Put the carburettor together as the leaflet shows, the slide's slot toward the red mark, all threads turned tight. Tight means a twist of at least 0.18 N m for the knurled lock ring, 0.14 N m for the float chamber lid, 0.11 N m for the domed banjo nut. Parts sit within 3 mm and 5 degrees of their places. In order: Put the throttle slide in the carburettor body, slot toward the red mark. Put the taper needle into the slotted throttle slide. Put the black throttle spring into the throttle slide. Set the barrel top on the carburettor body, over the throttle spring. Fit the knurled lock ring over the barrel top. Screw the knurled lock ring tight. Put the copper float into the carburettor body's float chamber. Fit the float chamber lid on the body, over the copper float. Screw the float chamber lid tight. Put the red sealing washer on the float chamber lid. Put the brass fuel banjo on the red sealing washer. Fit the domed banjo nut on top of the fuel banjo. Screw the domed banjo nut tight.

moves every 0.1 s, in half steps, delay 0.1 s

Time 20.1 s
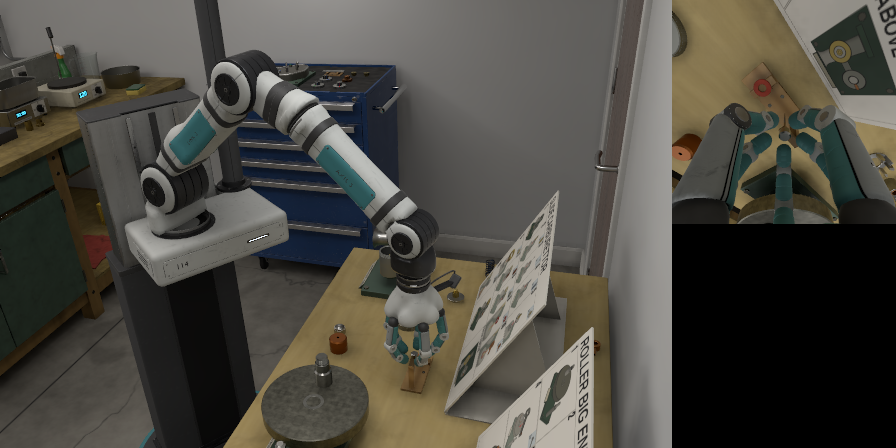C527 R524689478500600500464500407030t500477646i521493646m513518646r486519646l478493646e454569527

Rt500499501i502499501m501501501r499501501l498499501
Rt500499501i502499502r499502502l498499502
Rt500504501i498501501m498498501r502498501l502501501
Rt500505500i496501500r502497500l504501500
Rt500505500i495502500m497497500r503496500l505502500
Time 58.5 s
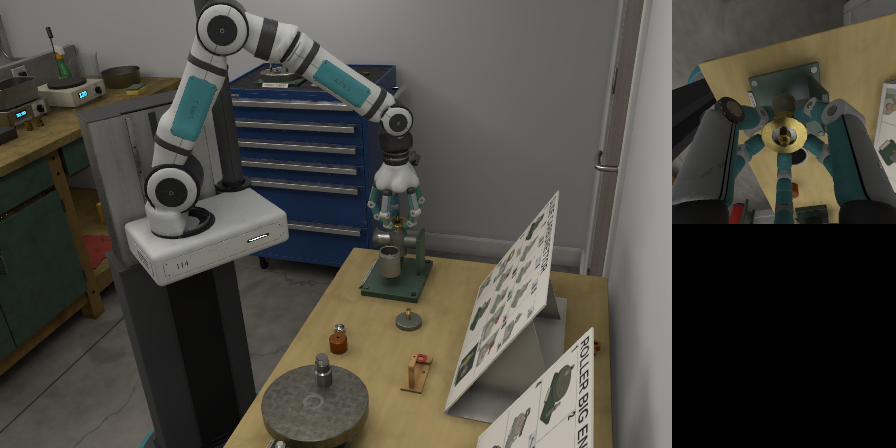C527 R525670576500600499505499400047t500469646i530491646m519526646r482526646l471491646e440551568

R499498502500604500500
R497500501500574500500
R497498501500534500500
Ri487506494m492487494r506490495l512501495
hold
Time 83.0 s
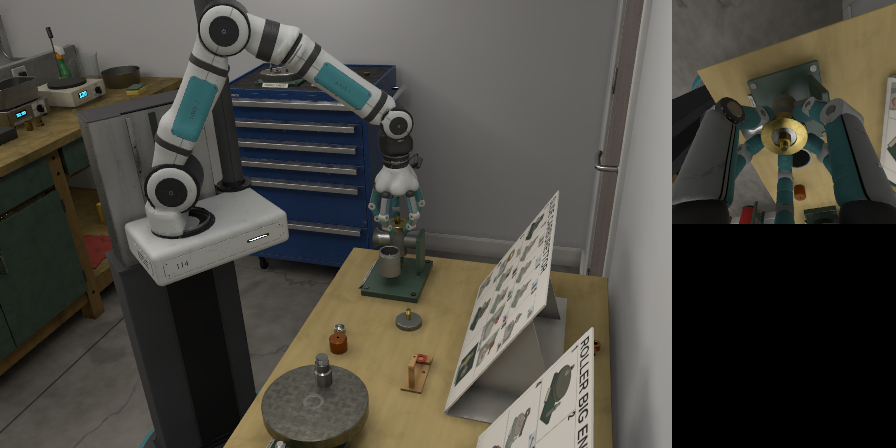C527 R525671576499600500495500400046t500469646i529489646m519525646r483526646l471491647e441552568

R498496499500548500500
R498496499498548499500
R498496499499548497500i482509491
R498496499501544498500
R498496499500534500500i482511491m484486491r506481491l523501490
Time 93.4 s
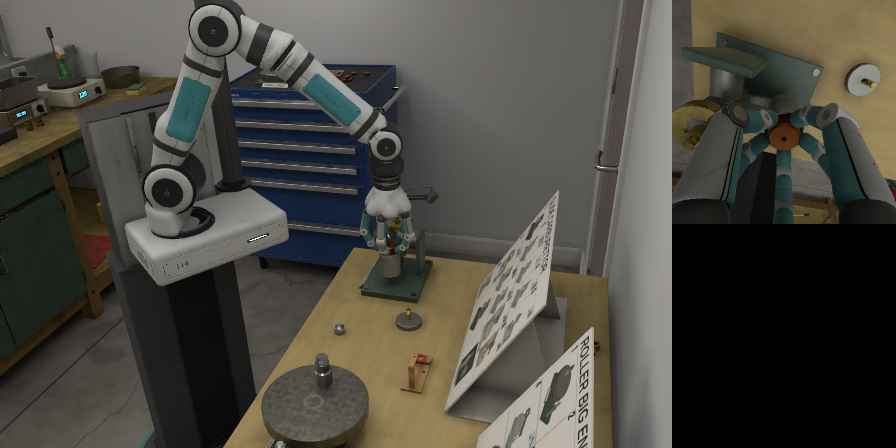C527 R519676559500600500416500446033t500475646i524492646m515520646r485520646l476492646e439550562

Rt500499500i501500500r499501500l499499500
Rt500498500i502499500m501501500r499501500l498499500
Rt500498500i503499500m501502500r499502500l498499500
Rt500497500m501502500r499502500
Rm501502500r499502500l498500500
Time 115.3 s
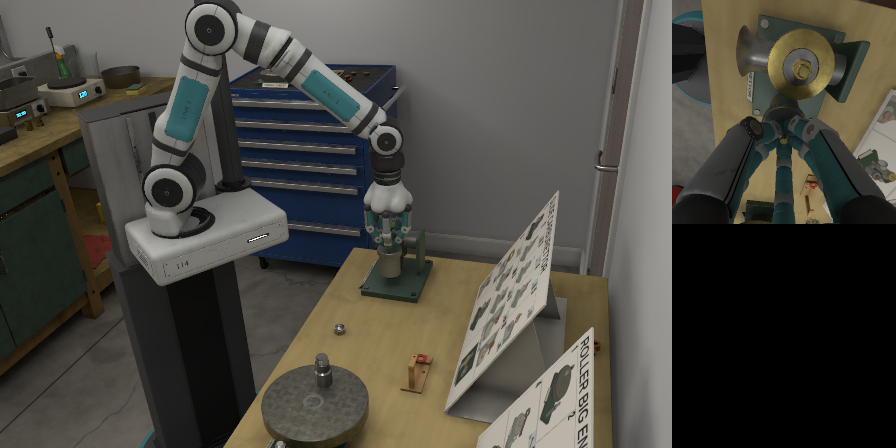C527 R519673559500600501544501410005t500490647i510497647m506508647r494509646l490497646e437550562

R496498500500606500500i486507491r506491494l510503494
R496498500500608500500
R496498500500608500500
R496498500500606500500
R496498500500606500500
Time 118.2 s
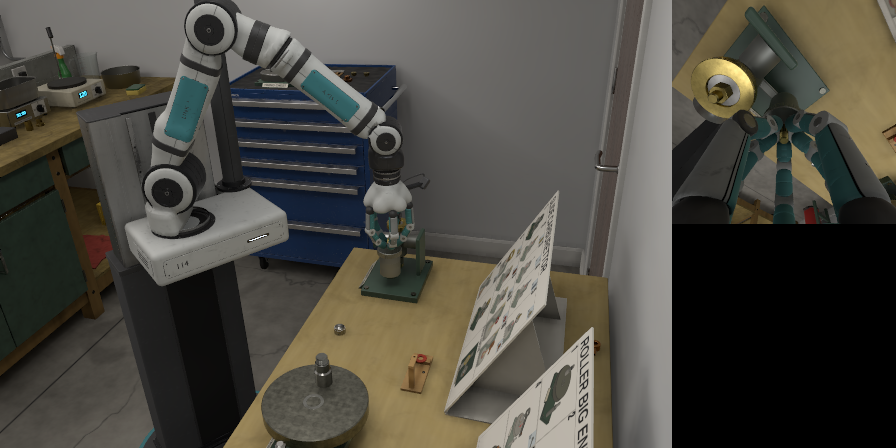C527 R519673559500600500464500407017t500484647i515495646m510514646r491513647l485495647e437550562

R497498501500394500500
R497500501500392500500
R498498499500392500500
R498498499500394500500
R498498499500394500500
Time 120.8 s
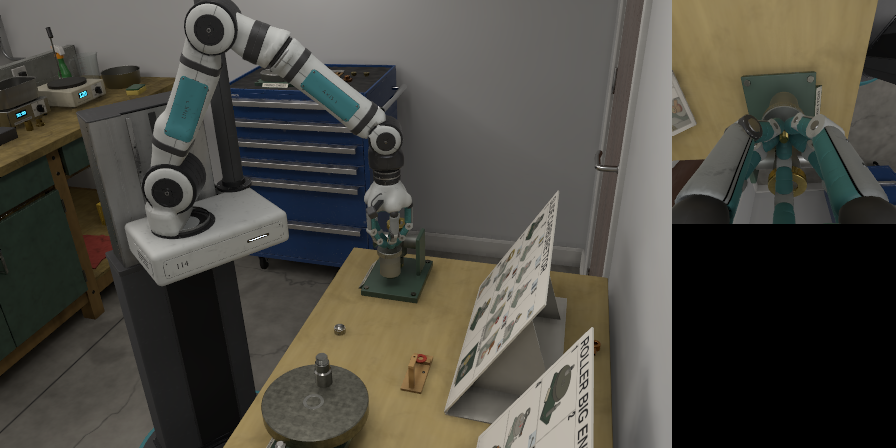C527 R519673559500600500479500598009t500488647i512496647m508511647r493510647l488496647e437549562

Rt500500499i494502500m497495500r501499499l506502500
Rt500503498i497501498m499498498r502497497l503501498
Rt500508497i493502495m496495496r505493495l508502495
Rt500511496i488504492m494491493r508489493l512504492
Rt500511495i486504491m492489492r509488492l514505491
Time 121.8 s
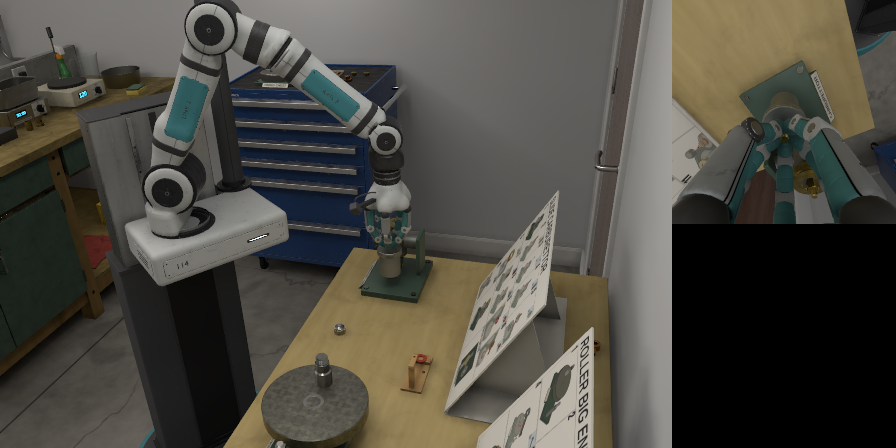C527 R519673559500600500531500595005t500490647i510496647m507508647r495509647l490498647e437549562

R496500500500608500500
R497500501500608500500
R497500501500606500500
R497500501500606500500
R497500501500608500500
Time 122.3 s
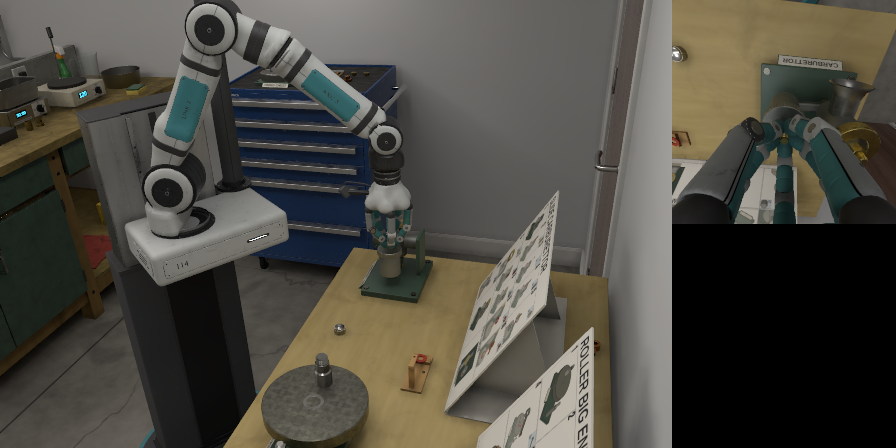C527 R519673558500600499596500527005t500490647i510497647m507508646r495509647l490498647e437550562

R497500501500608500500
R497500501500606500500
R498498499501606498500m491491493r506487492l514500493
R498498499501608498500
R497500501500608500500
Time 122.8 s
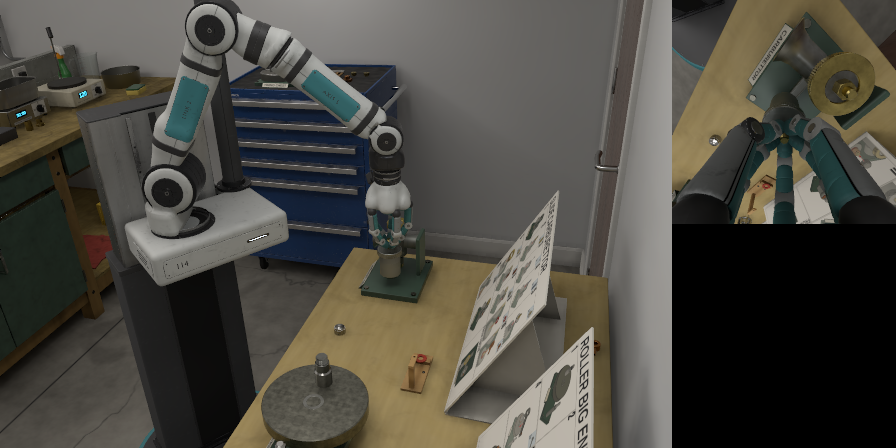C527 R519673558500600500575500434005t500490647i510497647m507508646r495509647l490497647e437550562

R497500501500608500500
R497500501500606500500
R498500499500606500500
R498500499500608500500i487506491r505486492
R498500499498608499500
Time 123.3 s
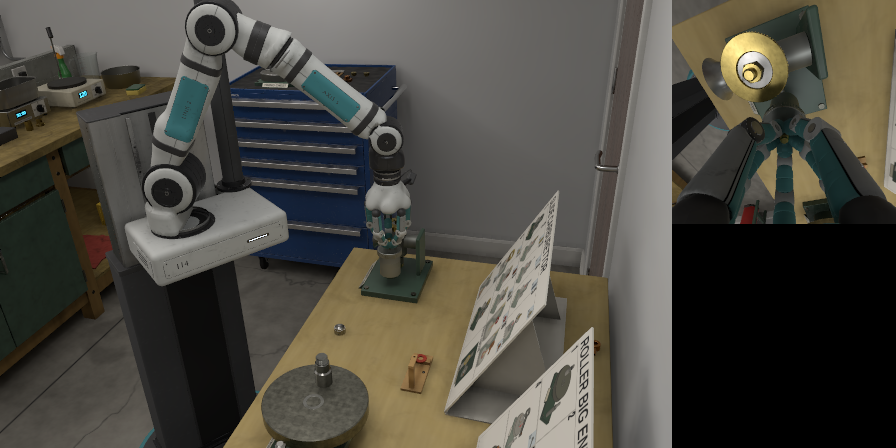C527 R519674559499600500496500400005t500490647i510497647m507509646r495509647l491497647e437550562

R498500499498608499500
R497500501501606498500
R498500499501606498500
R498500499500606500500
R498500499500580500500
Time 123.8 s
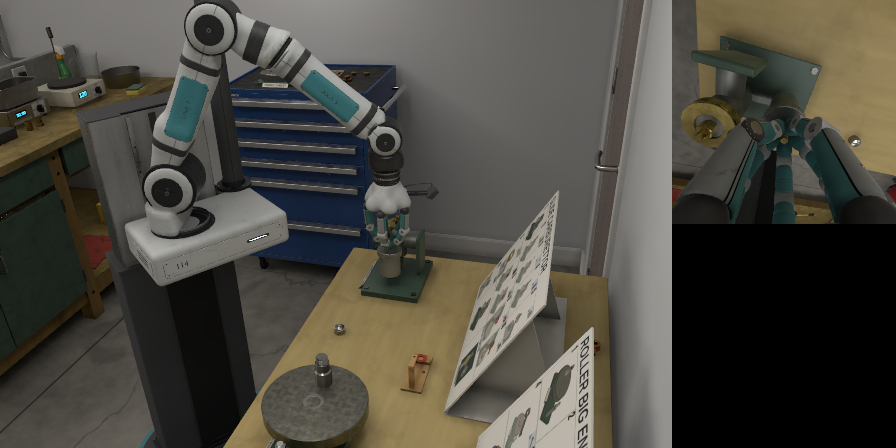C527 R519674559500600501410501457005t500490647i510497647m506509646r494508647l491497647e437550562

R496500498500538500500
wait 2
Rt500507496i491505495m494494496r504491495l510500495
Rt500502499i497501499m498498499r501497499l503500499
Rt500499500i501500500m500501500r500501500l499500500
hold
R498500499t500499499i501500499m501501499r499501499
Rl499500499
Rt500497500i503499500m502503500r498503500l497499500
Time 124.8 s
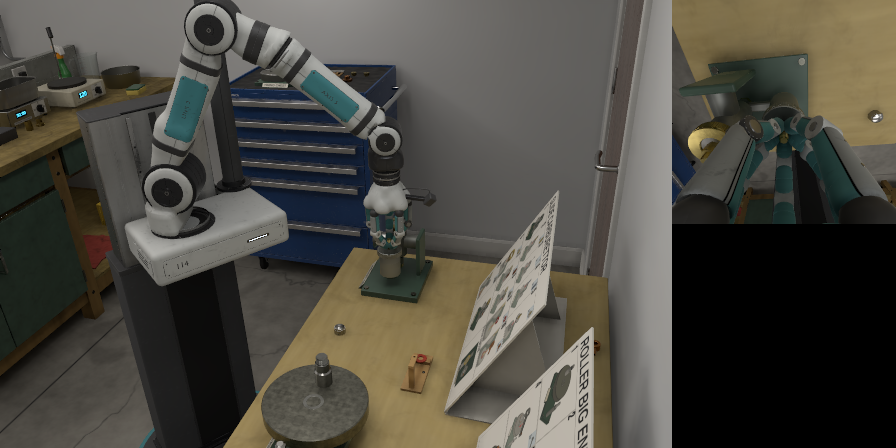C527 R519674559500600501402500482008t500488648i512496647m507510647r493510647l489496648e437550562

Rt500494500i505499500m503504500r496505500l494498499
Rt500496500i503499500m502503500r497503500l495498499
R497498501l498499500
R497498501500490500500
R497498501498454499500t500501499
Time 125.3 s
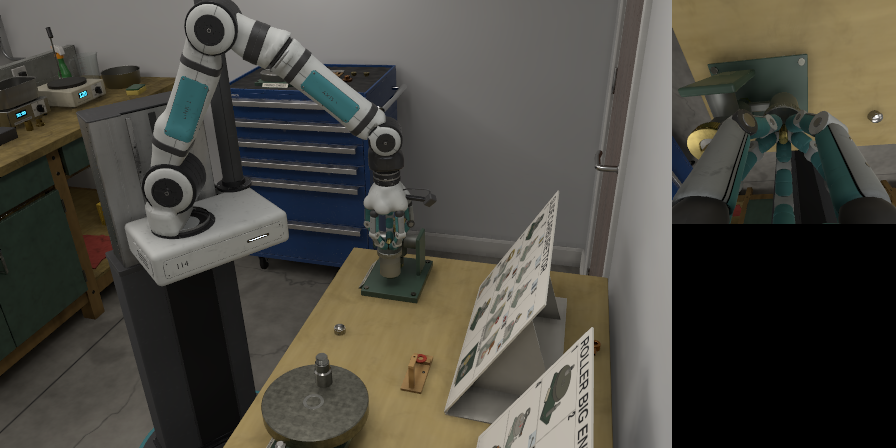C527 R519674558500600501402500482018t500483647i516495647m510513646r490513647l484495646e437550562

R498498499498416499500
R498498499500400500500r501500500
R498498499502396501500l500500499
R497498501500396500500
R497498501500396500500
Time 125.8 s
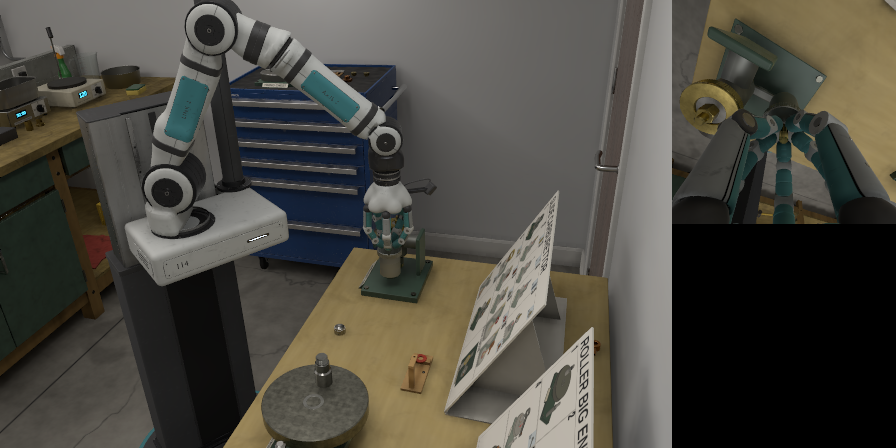C527 R519674559500600500437500422017t500484646i516495647m510514646r490514647l484495647e437550562

R497498501500396500500
R498500499500396500500
R498500499500396500500
R498498499502394501500
R497498501502392501500
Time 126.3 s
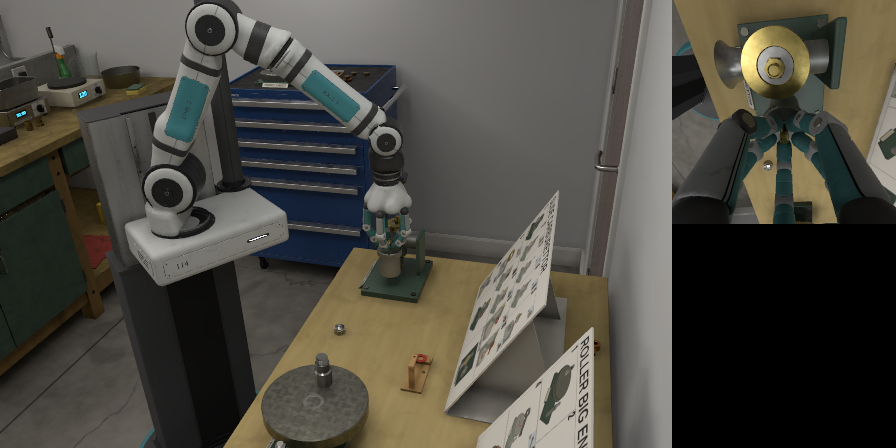C527 R519674559500600500528500404017t500484646i516495647m510514646r491513647l484495646e437550562

R497498501501390498500
R497498501501390498500
R498498499500390500500
R498498499500390500500
R498498499500392500500
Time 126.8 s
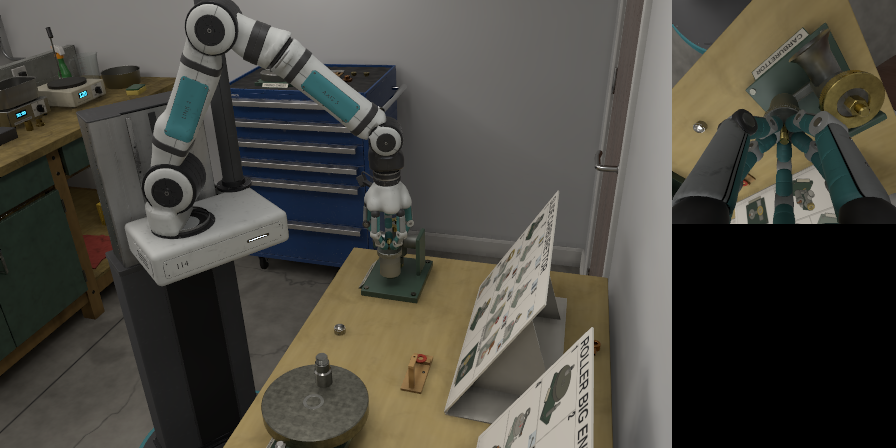C527 R519674559500600500596500472017t500484646i516495647m510514646r491513647l484495646e437550562

R497498501500392500500
R497498501500390500500
R497498501500390500500
R498498499500392500500
R498498499500394500500
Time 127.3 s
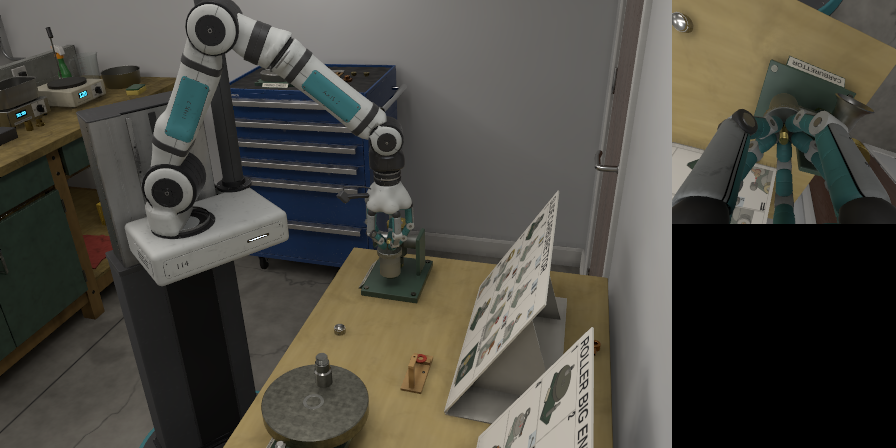C527 R519674559499600500574501567017t500484646i516495647m510514646r491513647l484495646e438550562

R498498499501394498500
R497498501501396498500
R497498501500396500500
R497498501498418499500
R498498499500460500500
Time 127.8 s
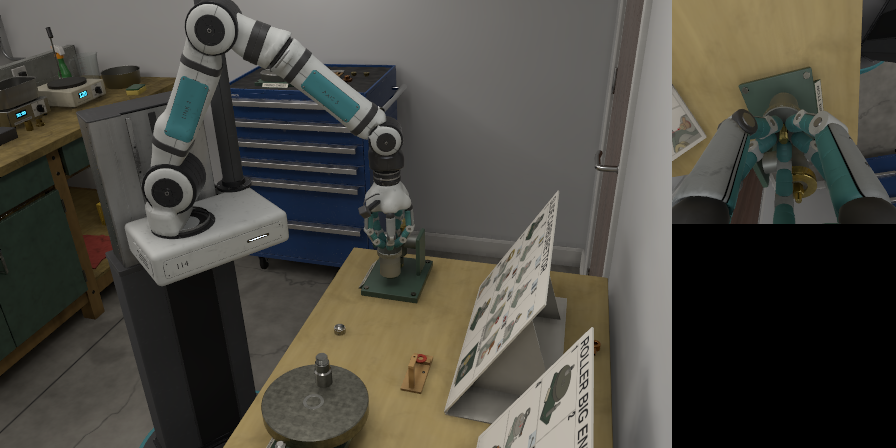C527 R519674559500600500487500599017t500484646i516495647m510514646r491513647l484495646e437550562

R496498498500490500500
hold
R497498501
Rt500503501i496501500m498498501r502496500l503501501
Rt500504501i495501500m498497501r503495500l504501501
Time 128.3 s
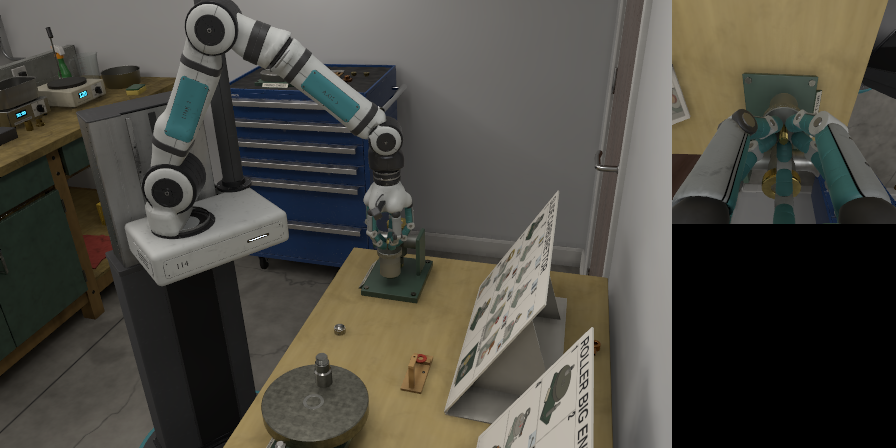C527 R519674559500600500469500595017t500484646i516495647m510514646r491513647l484495646e437550562

Rt500505500i495502500m497496500r503495499l505502500
Rt500506499i495502499m496495499r504495499l506502499
Rt500506499i494502499m496495499r501499499l506502499
Rt500501499i496501499m496495499l502501499
Rt500502498i497501498m499498498r502497498l503501498
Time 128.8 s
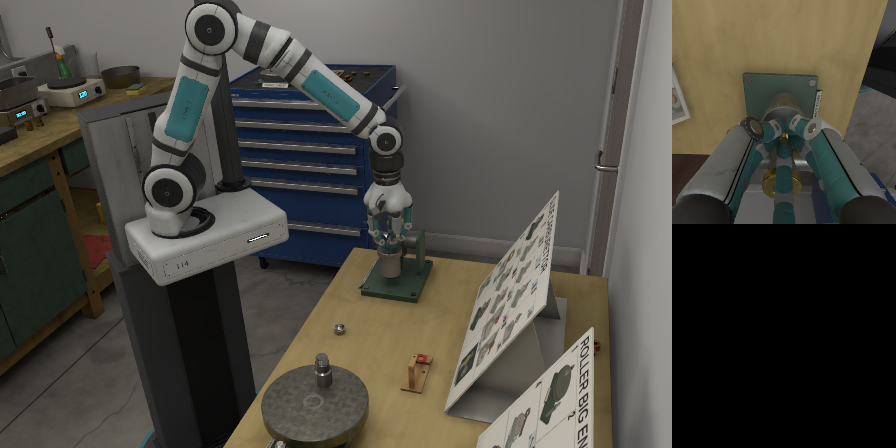C527 R519674559500600500469500595007t500489648i511497648m507510648r493510648l489496648e437550562

Rt500509494i488504492m493490492r509487492l513504492
Rt500516490i480506485m488483485r514480485l522507485
Rt500517490i478507484m487481484r515479483l524508483
R498498499500524500500t500517490i478507484
R498498499500564500500i477507484m486481484r515479483l523508483
R497498501500594500500t500517489i477508483r515478482l524508482
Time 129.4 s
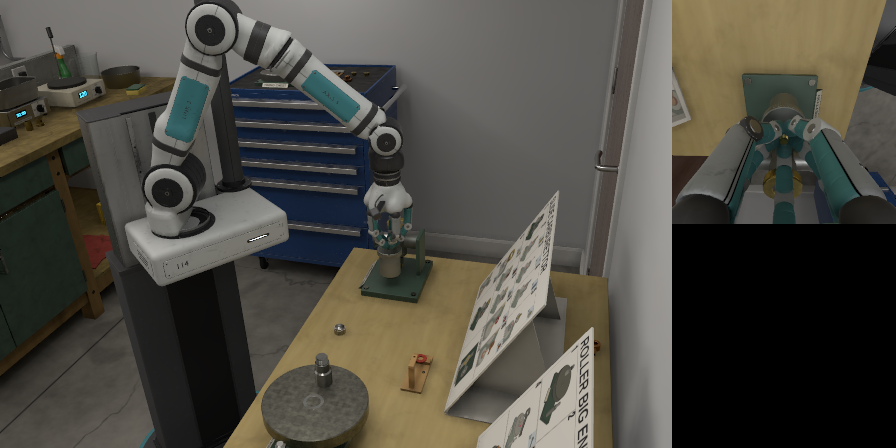C527 R519674559500600500476500597004t500490646i509497646m506508646r494509647l490497647e437550562

R497498501500604500500m485481483
R497498501500606500500t500519488i475508481m484479482r515476480l526508481
R497498501500606500500
R497498501500606500500
R496498500500606500500l526508480
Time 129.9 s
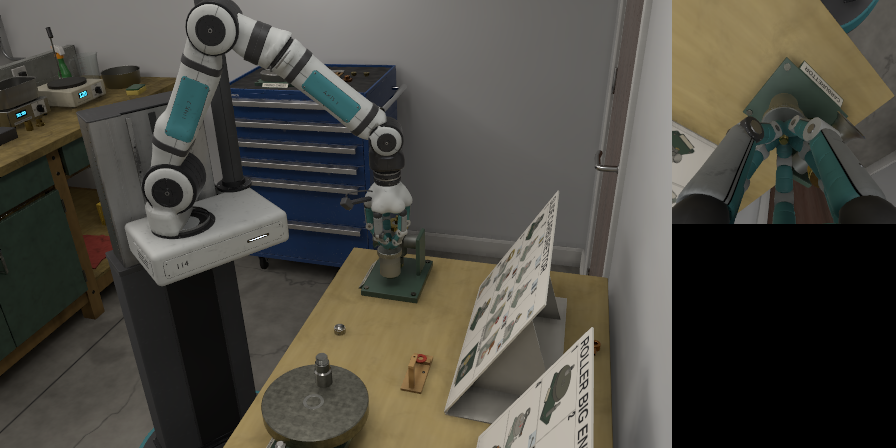C527 R519674559500600500563500578004t500490646i509497646m506508646r494508647l490497647e438550562

R496498500500608500500
R497498501500608500500
R497498501500606500500
R496498500500606500500
R496498500500606500500
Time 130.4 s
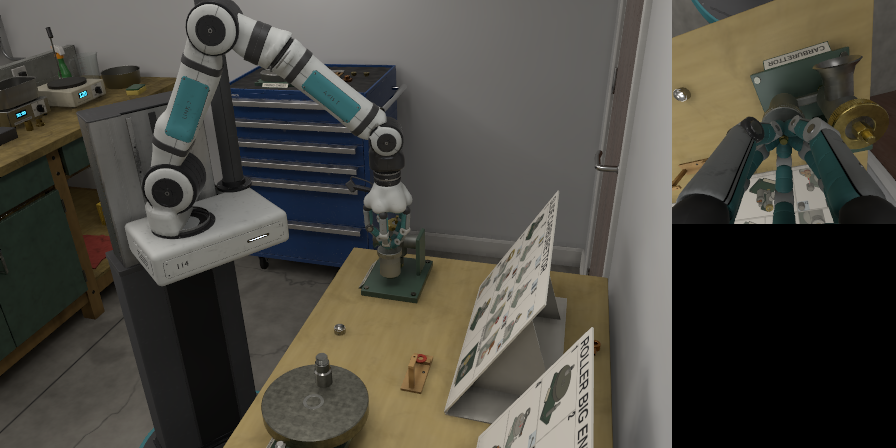C527 R519674559500600500600500491004t500490646i509497646m506508646r494508647l490497647e438550562

R497498501500606500500
R497498501500606500500
R496498500500606500500
R496498500500606500500
R496498500500606500500i475509481m483480481r515476479
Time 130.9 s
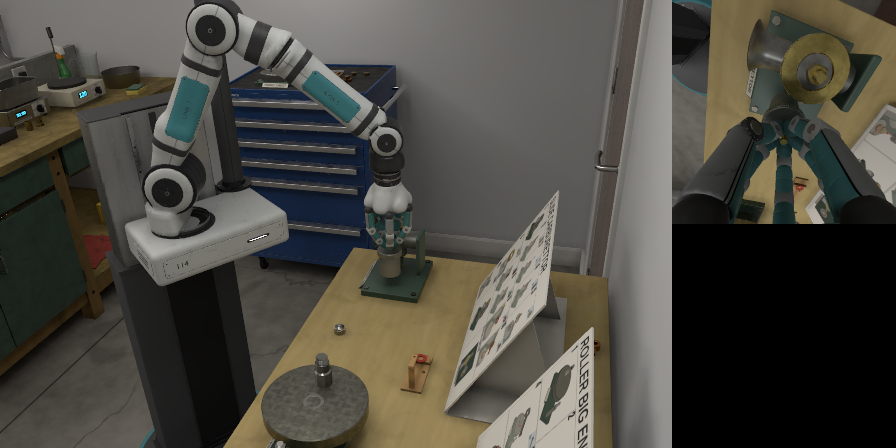C527 R519674559500600500548500412004t500491646i509497646m506508646r494508647l491497646e438550562

R496498500500606500500
R496498500500606500500
R497498501500606500500
R497498501500606500500r513475480l526504481
R498498499500584500500
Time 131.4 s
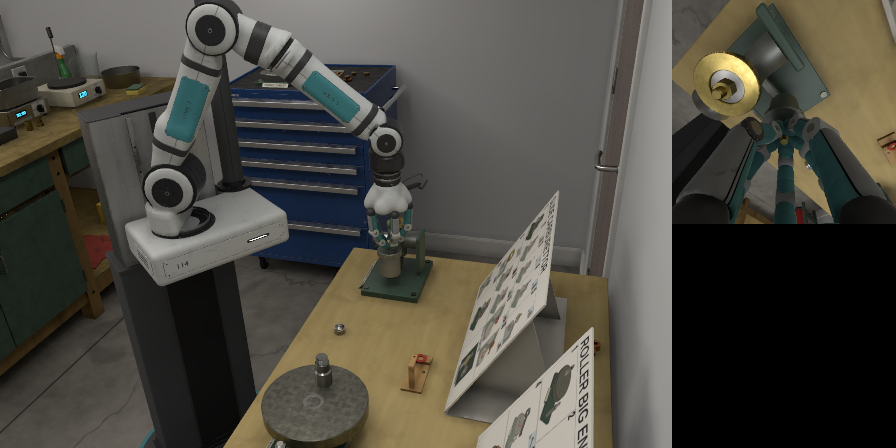C527 R519674559500600501454500411004t500491646i509495646m508507646r497510646l490500646e438550562

R498498499498542499500t500516489i479513484m480486484r506476484l523499485
Rt500513492i484513488m481491488r503479488l519496489
Rt500515490i481514485m479490486r504476486l522495487
Rt501517488i479515482m477488483r505474483l524495484
Rt501519487i476516480m476485481r507472480l527496482
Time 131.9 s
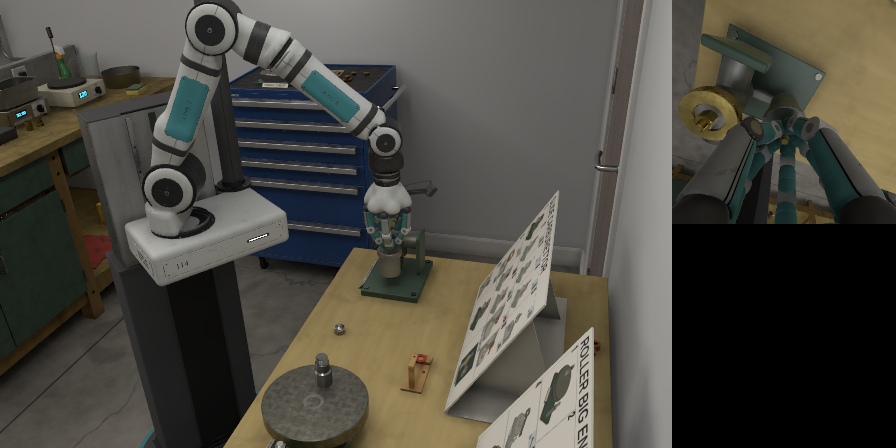C527 R519674559500600500424500435004t500490646i509494647m509505646r498510646l491500646e437550562

Rt501515491i481510486m484486486r509480485l520501487
Rt500505497i494505496m493496496r502492496l508499496
Rt500499500i501500500m500501500r499500500l499500500
Rm500501500r499500500
Rt500499500i501500500m500501500r499500500l499499500
Rm500501500r499500500
Rt500497499i503500499m501503499r498502499l498498499
Rt500493499i508499499m502507499r493505499l494496499
Rt500490500i511499500m503510500r490507499l490493499
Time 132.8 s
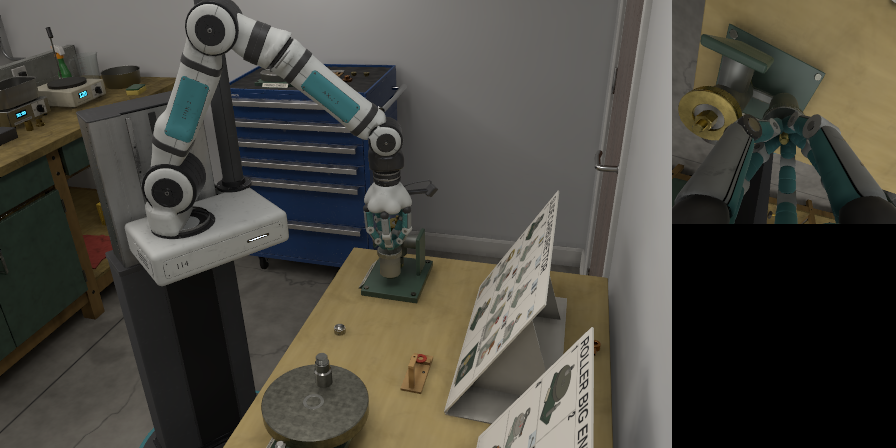C527 R519674559500600500424500435010t500487647i511493647m511507646r497512647l488500647e437550562

Rt500489501i512499501m504511501r490508501l489494501
Rt500489501i511498501m505511501r491508501l489495501
Rt500490500i511497500m506511500r492508500l489496501
Rt500489500i511497500m507510500r493509500l489496500
Rt500489500i511497500m507510500r493510500l489496500
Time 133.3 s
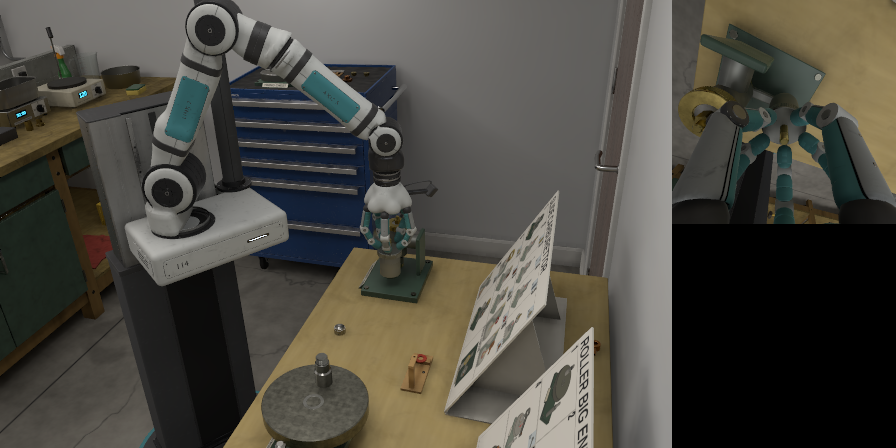C527 R519674559500600500424500435039t500472647i526491647m516521646r484522646l474492646e437550562

Ri508498500l492497500
hold
Rr498502500
Rl499499500
Ri501500500m500501500
hold
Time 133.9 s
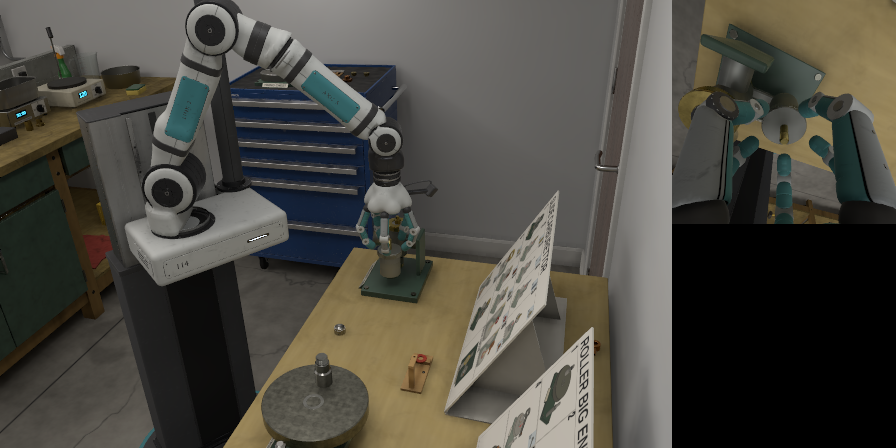C527 R519674559500600500424500435062t500461647i537488646m523531646r477532646l463488646e437550562

hold
R497508501
R496518500
R496522498
R498518499
R497510501
R497502501
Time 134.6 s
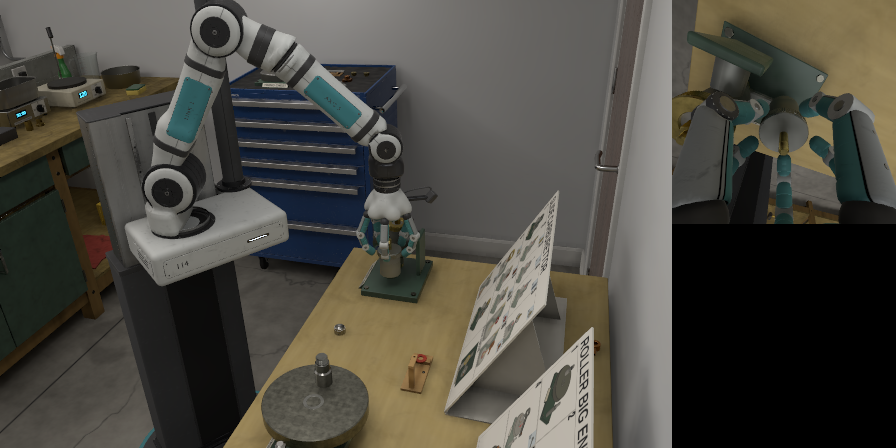C527 R519678559500600500424500435063t500461647i537488646m523532646r477532647l463488646e440551562

hold
R498498499
Rt500503500i499500500m499499500r501499500l501500500
Rt500506500i495501500m498496500r503496500l504501500
hold
Rt500506500m497496500r503496500l504502500
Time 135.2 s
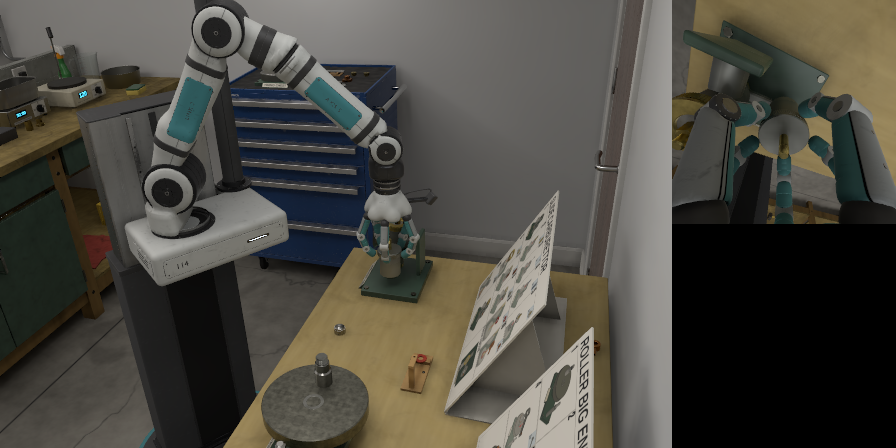C527 R519679559500600500424500435059t500463647i536488646m522531646r478531647l464488646e440551562

Rt500501499i495502500m497497500r503496500l504502500
Rt500500499i500501500m499499500r501499500l504502500
Rt500507497i493502497m496494497r504494497l507502497
Rt500514495i486505494m492488494r509488494l513504494
R497498501502502501500t500517493i480506491m488484491r512484491l519506491
R497498501502510501500t500516494l518506492
R498498499500520500500r511484492
